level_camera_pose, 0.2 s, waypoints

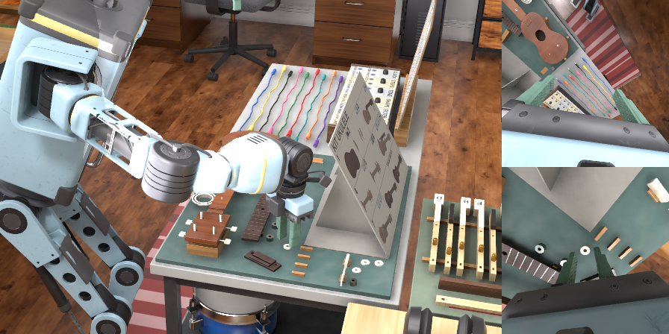R 94 1039 1506, 0 100 0, 58 0 -81, 32. L -52 668 2068, 0 100 0, -39 0 92, 110. Base. Camera 1878, 1 49 87, 100 -1 0
R524760626500600500558500419032 L487667767500600500461500592110 B500500500

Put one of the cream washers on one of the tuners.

R524763627500600500559500419027
